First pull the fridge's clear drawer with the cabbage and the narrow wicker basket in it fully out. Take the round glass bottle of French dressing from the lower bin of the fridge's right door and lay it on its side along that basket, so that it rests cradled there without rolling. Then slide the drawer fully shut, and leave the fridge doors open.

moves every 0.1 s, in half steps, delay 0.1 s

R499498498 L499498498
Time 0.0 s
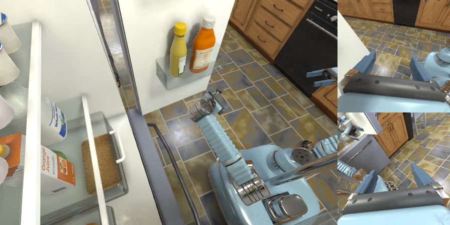C557 R704669420409541510522525594094e741654336 L565663379558550564562524425094e573657277

L492496492499496502500
L477492481497488505500
L457488468494480510500
L439484458491472515489
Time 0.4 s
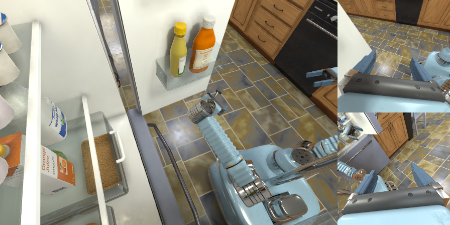C557 R704669420409541510522525594094e741654336 L562663377553553566566524428094e574657276

R502496499 L430482452490468517500
L427480449490466517489
L425480449488466518500
L425480449488466518491
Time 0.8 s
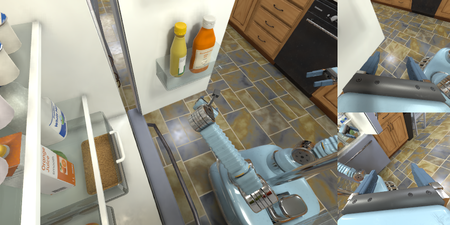C557 R704669420409541510522525594094e741654336 L548659367531562572577528443074e578657272

L425480449488466518500
L423480450488466518491
L423478450488466518500
L425480449488466518491
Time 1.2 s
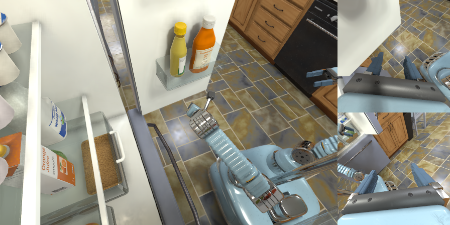C557 R704669420409541510522525594094e741654336 L532656357506571571585534459056e582655273

L424478447488466518500
L424478445489466520492e505494511
L424478447489466520500
L424478445490464517491
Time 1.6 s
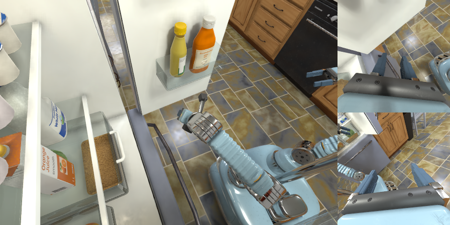C557 R704669420409541510522525594094e741654336 L517652346481575563588542477039e584654276

L424478447488464518500
L424476445488466518495
L424476447488466518500
L424476445488466518500
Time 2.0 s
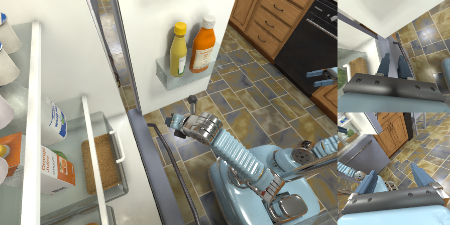C557 R704669420409541510522525594094e741654336 L502647335458576550586551495025e584652280

L426476445489466520500
L425474443489466520500
L427474442489466520500
L425474443488464518500
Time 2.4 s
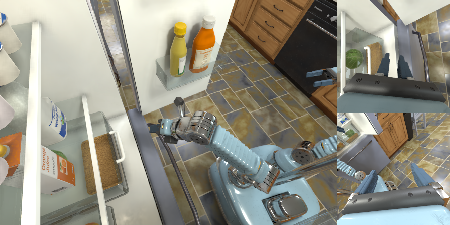C557 R704669420409541510522525594094e741654336 L487643324439573531578561510025e582650286

L428476444490466517500
L430476446490466517500
L442478453489472515500
L456482466493480512500
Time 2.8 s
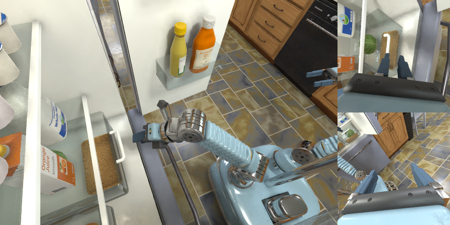C557 R704669420409541510522525594094e741654336 L473638313426567510567571522025e576650294

L474488478496488507500
hold
L498496499
L500496500
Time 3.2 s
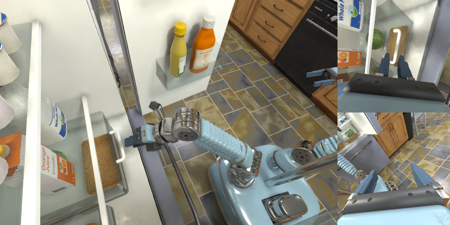C557 R704669420409541510522525594094e741654336 L468637309423564503562574525025e573651299

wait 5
L501496498
hold
L501496498
hold
hold
L498500499
L484518500501500498500
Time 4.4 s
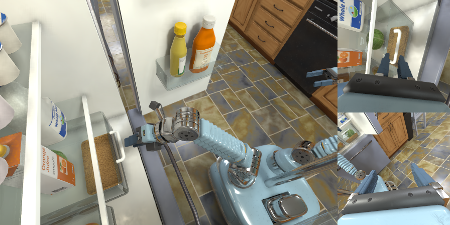C557 R704669420409541510522525594094e741654336 L468636309423564503562574525025e572651299

L469538502
L459548500501500496500
L459546500
L463536499501500498500
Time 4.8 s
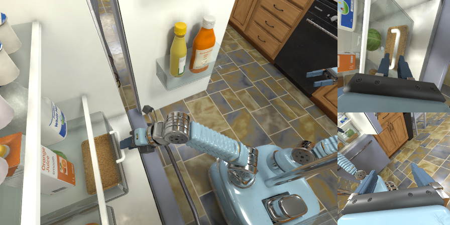C557 R704669420409541510522525594094e741654336 L461644310425566503564572525025e571652300

L471526501
L483512498
hold
hold
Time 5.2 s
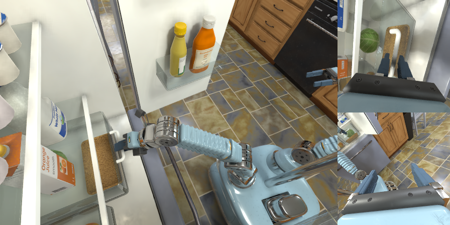C557 R704669420409541510522525594094e741654336 L456649310425566504565572526025e567653303

hold
L502496499500500500475
hold
hold
hold
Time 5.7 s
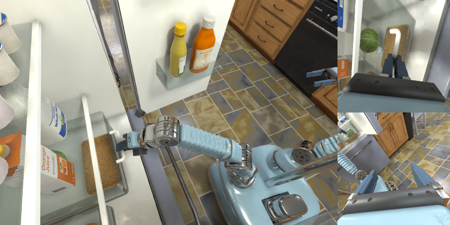C557 R704669420409541510522525594094e741654336 L456649310425566503565572526012e567653303

hold
hold
L506496500
L514496505
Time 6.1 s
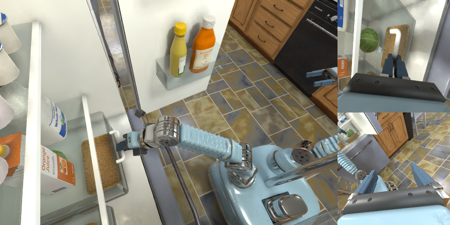C557 R704669420409541510522525594094e741654336 L456649310425566503565572526012e567653303

L523496509
L530496511
L539496515
L550496518
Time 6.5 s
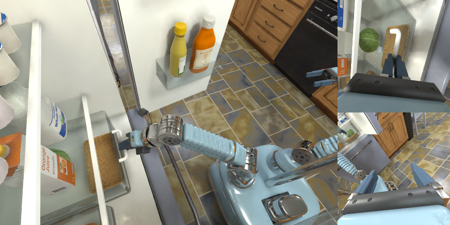C557 R704669420409541510522525594094e741654336 L459649311425566503564572526012e571652299

L564498525
L574496528
L580496531
L580496531e546500455
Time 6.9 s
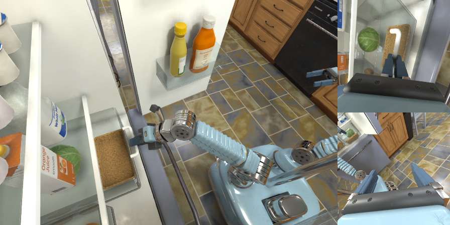C557 R704669420409541510522525594094e741654336 L470649315424565502563573526012e580650291

L583496532e543502458
L583496532
L583496532
L578496531
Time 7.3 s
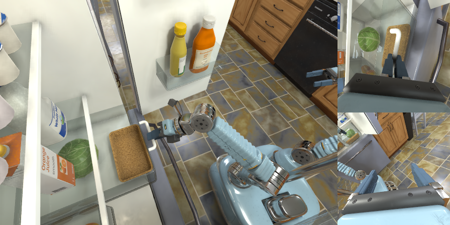C557 R704669420409541510522525594094e741654336 L486649322424566501564573526012e589650284

L576496530
L572498529
L562496523
L551496520
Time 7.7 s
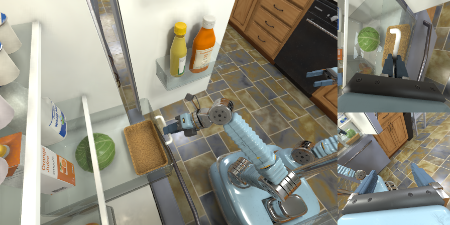C557 R704669420409541510522525594094e741654336 L501649328425566501564573526012e597650280

L539498515
L532498512
L523498509
L518496506
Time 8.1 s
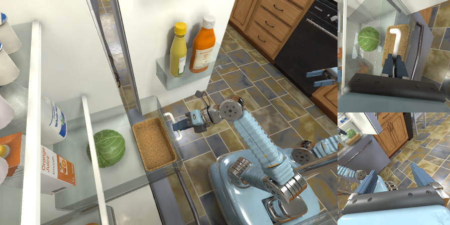C557 R704669420409541510522525594094e741654336 L509649331425566502564572526012e600650279

hold
hold
hold
hold
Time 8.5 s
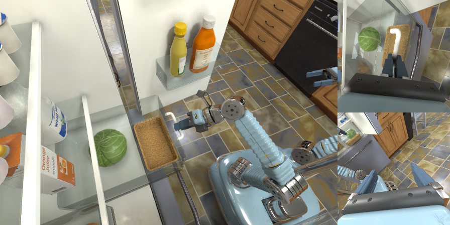C557 R704669420409541510522525594094e741654336 L510649331425566502564573526012e601650279

L511496503502504499517
hold
L511496503
hold
